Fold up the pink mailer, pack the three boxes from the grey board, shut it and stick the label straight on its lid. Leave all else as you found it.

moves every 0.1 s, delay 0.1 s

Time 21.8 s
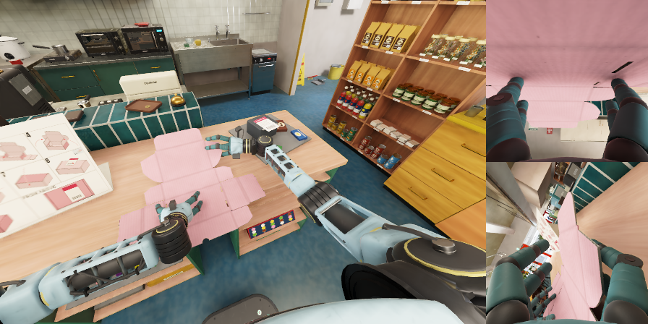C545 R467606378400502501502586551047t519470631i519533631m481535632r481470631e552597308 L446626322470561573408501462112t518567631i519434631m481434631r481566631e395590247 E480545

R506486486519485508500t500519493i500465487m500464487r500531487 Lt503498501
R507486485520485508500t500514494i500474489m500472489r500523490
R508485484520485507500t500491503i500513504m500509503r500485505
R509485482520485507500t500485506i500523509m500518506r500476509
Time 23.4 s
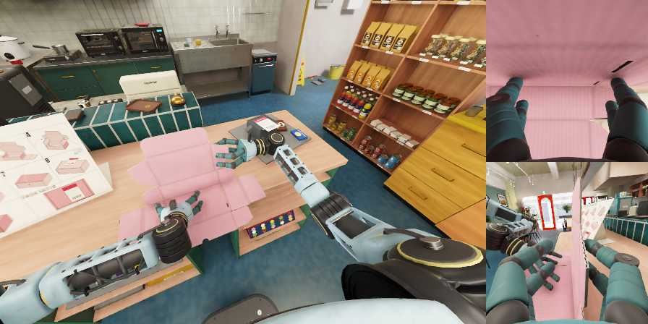C545 R480593349408491462462504592037t519474631i519528631m481528632r481474631e562604301 L446625322470561573407500462112t519566631i519433630m481434631r481566631e395590247 E480545

R511507472521499509500i500499500m500494498
R511509472521500509500 Li500502501
R511511473521500509500m500495499
R511513474522500509500
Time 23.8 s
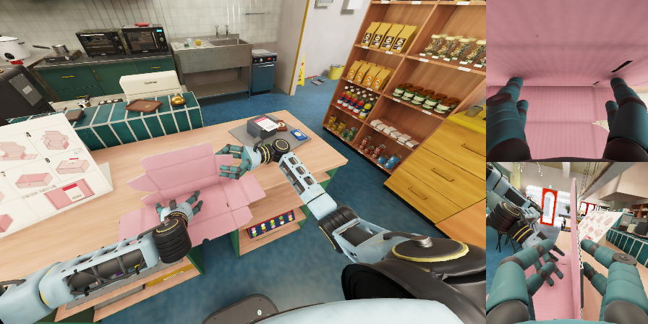C545 R484595339409492460463475590035t519474631i519525631m481525631r481474631e567610292 L446625322470561573407500462112t519566631i519433631m481434631r481566631e395589247 E480545

R511514475522499509500
R510515476520499509500
R507511483515499506500m500497499
hold
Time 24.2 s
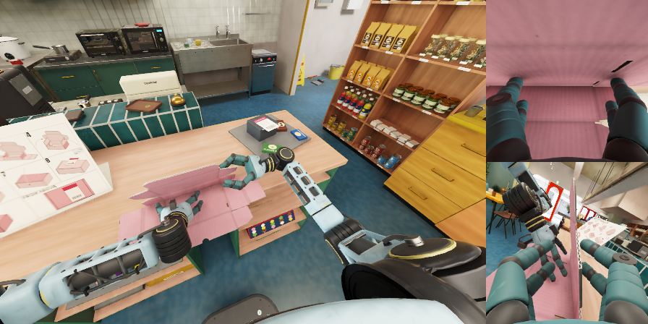C545 R487599332409492459466454582035t519474631i519525631m481524631r481474631e569613287 L446625322470561573407500462112t519566631i519433631m481434631r481566631e395590247 E480545

Li500503501
Rm500498500 Lt503498501
R500500499
Rm500499500
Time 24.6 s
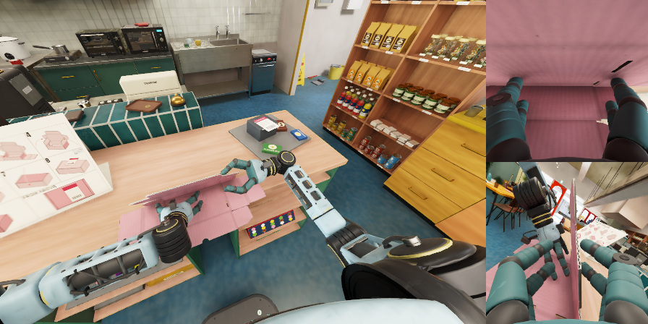C545 R488601330410493457467447578035t519474631i519525631m481524631r481474631e570614285 L446625322470561573407500462112t519566631i519434631m481434631r481566631e394590247 E480545

R500499501498500500500 L499507499
R497496508493500497500
R493492515487500495500
R490488521482500492500m500499500
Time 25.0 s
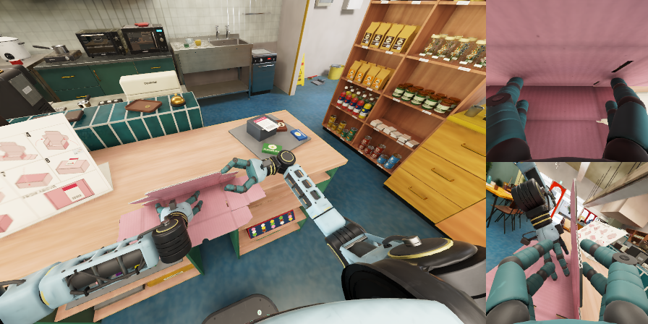C545 R487600331410492458467450580035t519474631i519525631m481525631r481474631e570614285 L446625322470561573407500462112t519566631i519434631m481434631r481566631e394590247 E480545

R489487524479500491500t500495500i500506500m500505500r500495500
R489486526479501491500t500494500m500506500r500494500 Lt503497500i500503502
R488487527480502491500m500507500r500495500
R486491529484507490500t500498500
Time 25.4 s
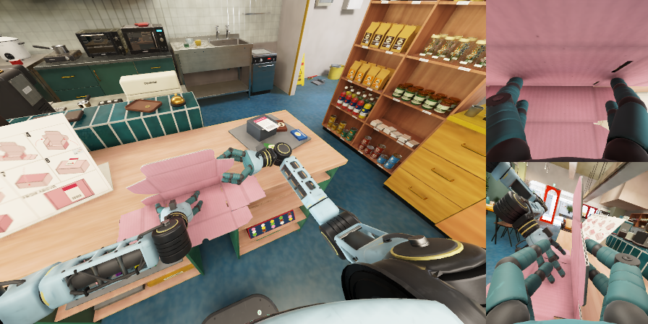C545 R484596339409492459463472589044t519470631i519530631m481530631r481470631e567610292 L446625322470561573407500462112t519566631i519433631m481434631r481566631e394590247 E480545

R484496532489513489500
R482499534493517489500m500501500e501492510 Lt503498501i500504501
R483501535495518489500m500499500
R490503537497514492500m500499500 Li500504501
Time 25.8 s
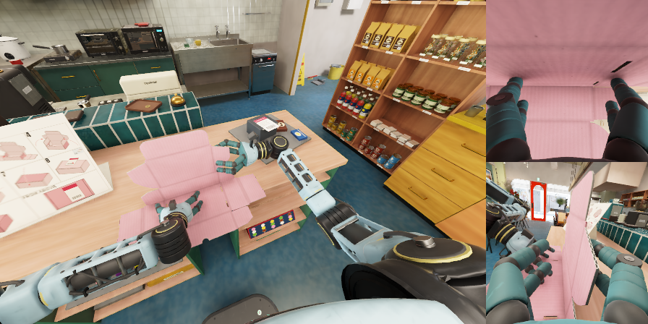C545 R479595349404498472472488595047t519469631i519532631m481532631r481469631e565607297 L446625322470561573407500462112t519566631i519433631m481434631r481566631e394589247 E480545

R501506537499509495500
R515507532 Li500504502
R526508525
R533508520 Li500505502
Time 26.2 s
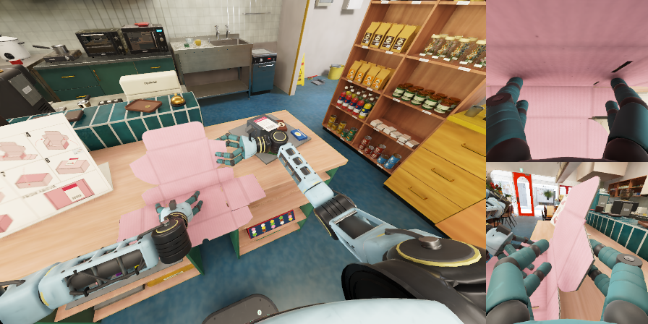C545 R481597361402503481481491598047t519469631i519532631m481532631r481469631e564603302 L446625322470561573407500462112t519566631i519433631m481434631r481566631e395590247 E480545

R535508515501501499500t500505500i500495500m500495500r500505500 L500507500498499499500
R530510507508500499500 L499507501492499497500
R522513497516499498500t500505500i500495500m500495500r500505500 L498508502486499495500t503497502
R515515490522498497500t500505500i500495500m500495500r500505500 L498508503481499493500
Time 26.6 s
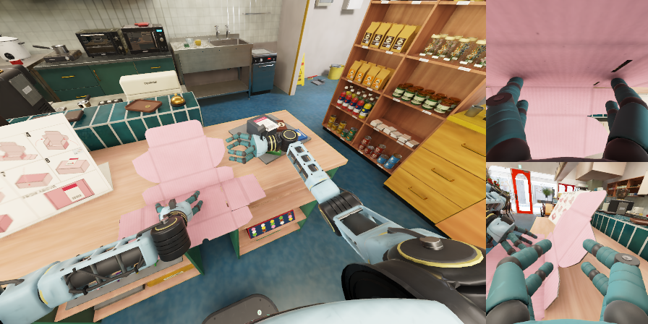C545 R490599365402504482481487597039t519473631i519528631m481528631r481473631e567602302 L446625322471564571407500462112t518566631i519433631m481434631r481566631e394589247 E480545

R512516487524499497500t500501500i500498500m500499500r500502500 L498509503479499492500
R511516486525499497500t500507498i500489497m500490497r500510497 L498509503478499491500e502492510
R511516485525498497500t500502500i500497500m500497500r500502500 L498510502478499491500
R511515485526498497500t500506499i500492498m500492498r500508498 L498510502477500491500
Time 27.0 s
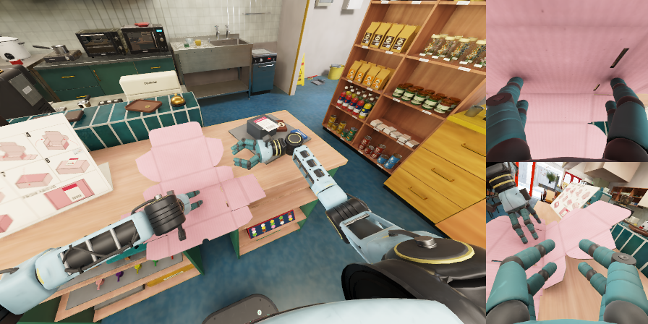C545 R494605361402512483480463591027t519478630i519521630m481522630r481479630e571604299 L445626324477580555408500462112t518566632i519434631m481434631r481566631e395587250 E480545

R511515485526498498500t500498501i500502501m500502501r500498501 L498510501478500491500i500505502
R511516485526498498500 L498510501478500491500
R511516484526498497500 L498510502478499491500t504497500i500506502
R511514480525497497500t500499500 L498510502478499491500
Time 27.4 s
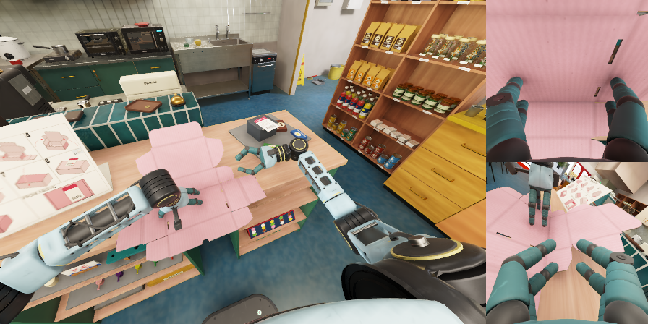C545 R498610356403519486477439576027t519478631i519521631m481522631r481479631e576607293 L445627324486593534408500462112t518566632i519433631m481434631r481566631e396584254 E480545

R511513474525497497500 L498510502478499491500
R512510465525496497500 L498509502479499491500i500507502
R513508457525495496500e529504464 L499509502480499491500t502497501
R513506451525494496500e531501461 L499507500486499494500t501497501
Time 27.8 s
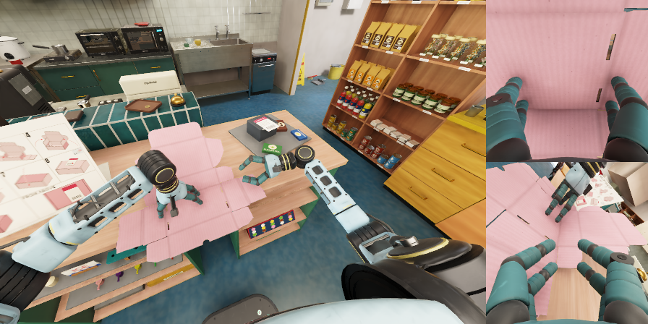C545 R503615346404527490472420552028t519477631i519522631m481522631r481478631e585609281 L444629325497600507407500462112t521566631i519433630m481434631r481566631e401583260 E480545

R513506448524493496500 L500506499492499496500i500508503
R513506447524493496500
R513505447524493496500
R513505447524493495500 Lt500497502
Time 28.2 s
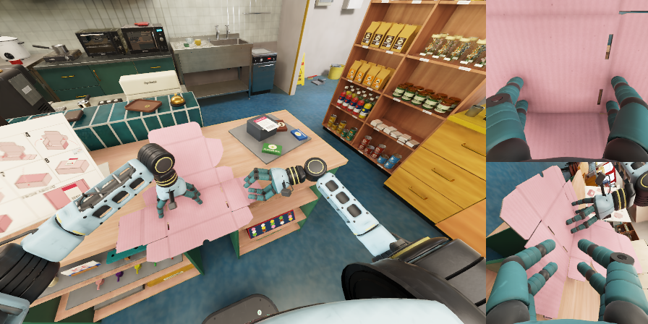C545 R507617332406533492466411530028t519477631i519522631m481522631r481478631e592609271 L444629325500600500408500462112t521566630i519434631m481434631r481567631e403583261 E480545

R513506447524493496500 Lt499497502
R515509445520494496500 Lr500499501
R516512446516495497500 Lt499496502r500498501
R512519459 Lt499496501
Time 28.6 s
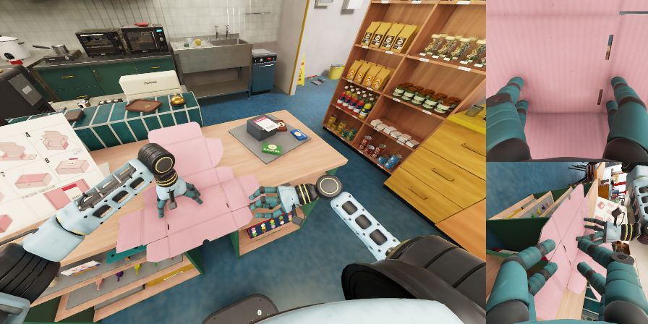C545 R512619315408539495460408505028t519477631i519522631m481523631r481478631e599606254 L444629325500600500408500462112t520567631i519434631m481434631r481567631e403583262 E480545

R505524475 Lt499496501i500506503
R497526488 Lt499496501
R493524495
R493516497
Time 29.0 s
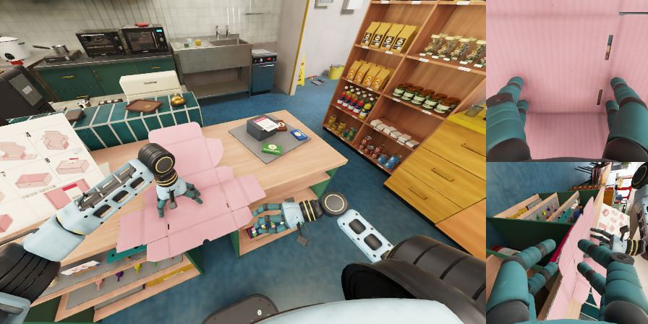C545 R513626307409541496459409498028t519477631i519522631m481523631r481478631e600604242 L444629325500600500408500461112t519566631i519434631m481434631r481566631e403583262 E480545

hold
hold
R499501499
Lr500498500
Lt499497501i500507502
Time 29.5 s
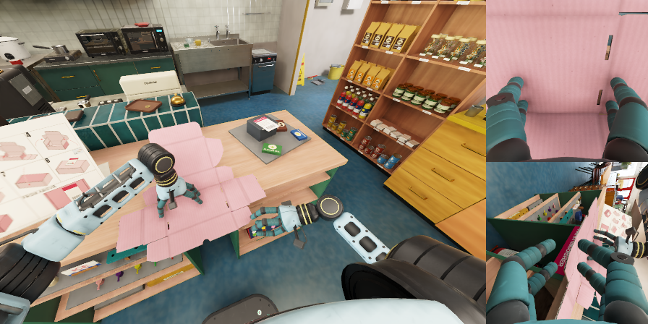C545 R512629307409541496459409498028t519477631i519522631m481523631r481478631e599605242 L444629325500600500408500461112t519566631i519434631m481434631r481566631e403583262 E480545

Lt499497502m500501501
Lr500498501
R499500500
R499501501
Lt499496501m500501500
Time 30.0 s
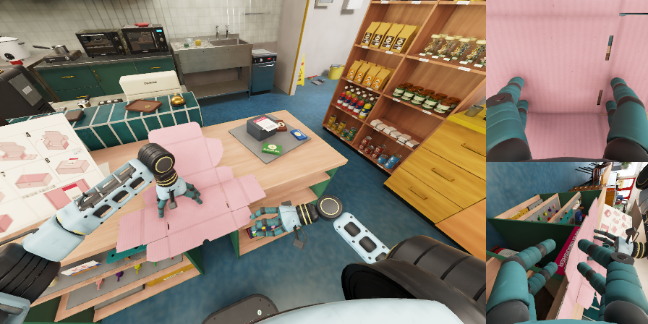C545 R512629307409541496459409499028t519477631i519522631m481523631r481478631e598605242 L444629325500600500408500461112t518567631i519434631m481434631r481566631e403583262 E480545

hold
Lr500497501
hold
Li500506502
hold
R494499498 Lt500496501
R485499496
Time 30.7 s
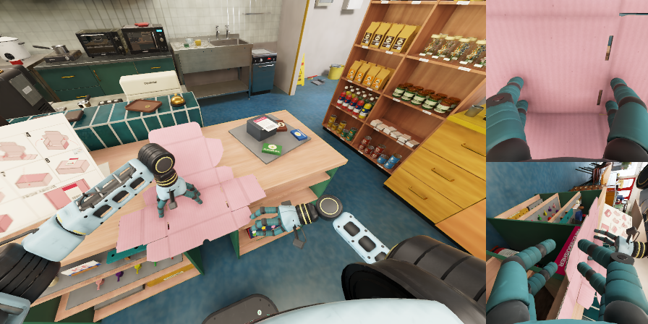C545 R512630307409541496459409499028t519477631i519522631m481523631r481478631e598605242 L444629325500600500408500461112t518566631i519434631m481434631r481566631e403583262 E480545

R476499494
R472499493 Lr500497502
R470499493
R469500493 Lm500502501
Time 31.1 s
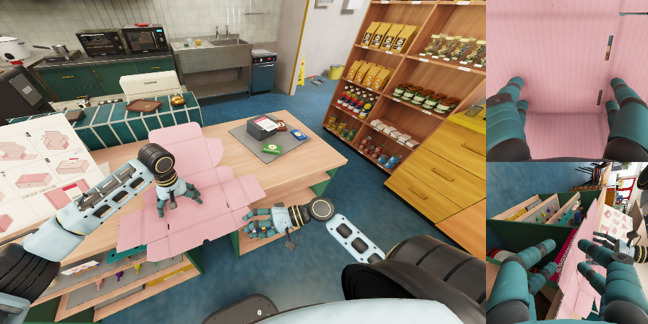C545 R504630305409541495459409499028t519477631i519522631m481523631r481478631e596608244 L444629325500600500408500461112t518566631i519434631m481434631r481566631e403583262 E480545

R469500493
R469499493
R473496493
R481489496
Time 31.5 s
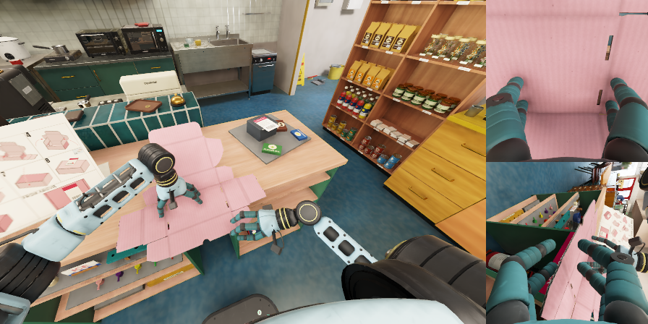C545 R495630303409541495459409499028t519477631i519522631m481523631r481478631e593610246 L444629325500600501408500461112t518566631i519434631m481434631r481566631e403583262 E480545

R489484498 Lt500497502r500497501
R494480500
R496478501
R496478503
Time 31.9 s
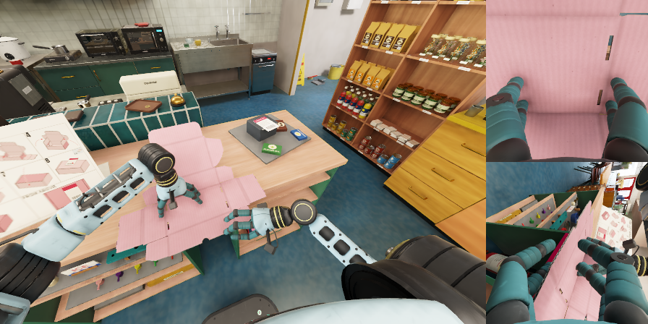C545 R491625303409541496459409499028t519477631i519522631m481523631r481473632e592611248 L444629325500600501408500461112t519566631i519434631m481434631r481566631e403583262 E480545

R496478506r500506499e495503511 Lm500502500
R495479510r500509498
R493480513r500512498
R492482515r500514498
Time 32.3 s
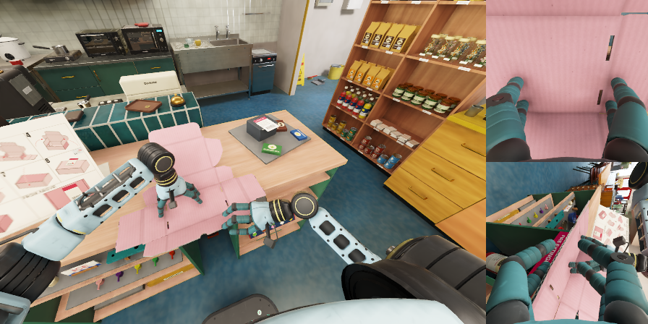C545 R490619304409541495459409499028t519477631i519522631m481523631r481469632e591612251 L444628326500600500408500461112t519567631i519434631m481435631r481566631e403583262 E480545

R491484517r500516497 Lt500495502
R491487518r500517497 Lm500501501
R490490519r500518496 Lt500495501i500506503
R490493520r500518496 Lm500501501
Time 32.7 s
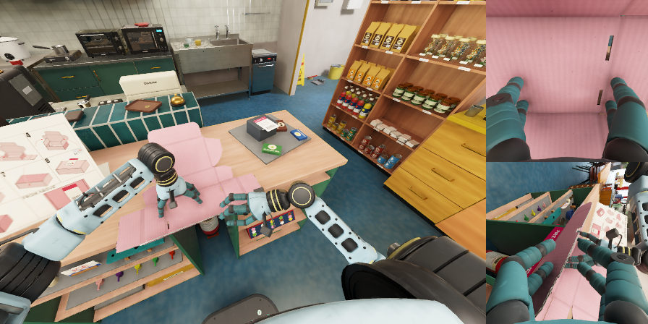C545 R488614310409541495459409499028t519477631i519522631m481523631r481473632e588614260 L444628326500600500408500460112t519566631i519434631m481434631r481566631e403583262 E480545

R490496521r500517496
R490498521r500514496 Lr500497500
R491502521
R491505521r500506498 Lt500497501
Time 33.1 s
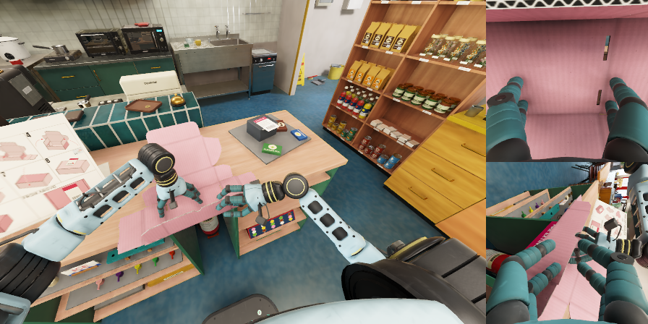C545 R485613316409541495459409499028t519477631i519522631m481523631r481485629e585615265 L444629325500600501408500460112t519565631i519433631m481434631r481566631e403583262 E480545

R495504511r500502499 Lt500498501i500507502
R502498495r500499500
R509496479r500496501
R513498469r500494502e516497471
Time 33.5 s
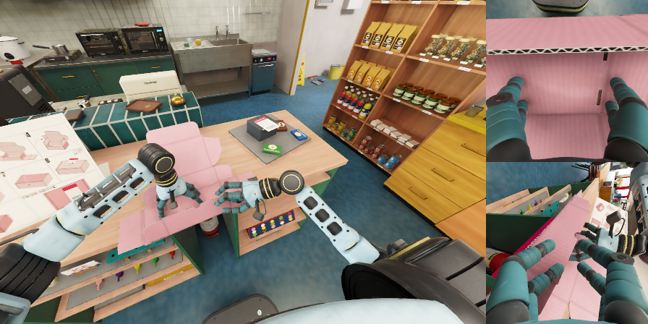C545 R485614318409541495459409499028t519477631i519522631m481523631r481488628e583615267 L444629325500600500408500460112t519565631i519434631m481434631r481566630e403583261 E480545

R514506465r500492503 Lt499498501i500507502r500498502
R513513466r500491503
R520514473501498497500r500492502
R532508485501494492500r500494501 Lt500498501
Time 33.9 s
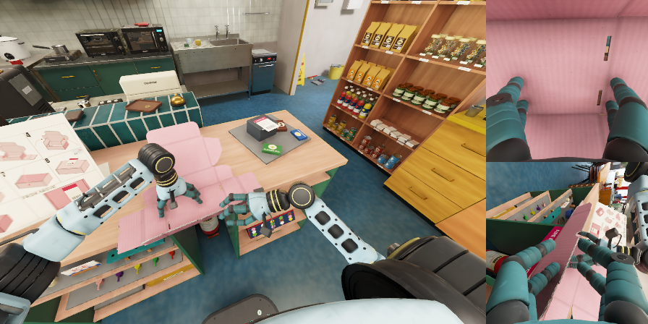C545 R490616307409541496459409498028t519477631i519522631m481523631r481479631e590613255 L444629325500600500408500460112t518566631i519434631m481434631r481566631e403583262 E480545

R544501496502490487500r500498500 Lr500497501
R550496503502488484500
R544490507502487483500
R530482510503487483500
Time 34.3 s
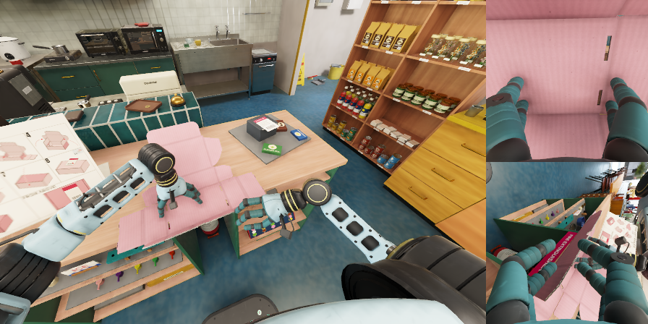C545 R503617306416553488448415492028t519477631i519522631m481523631r481477631e597608257 L444629325500600501408500461112t518566631i519434631m481434631r481566631e403583262 E480545

R518475513504487483500 Lt500498501i500506502
R510471515505487483500
R507470515505487482500
R506470515505488483500 Li500505502
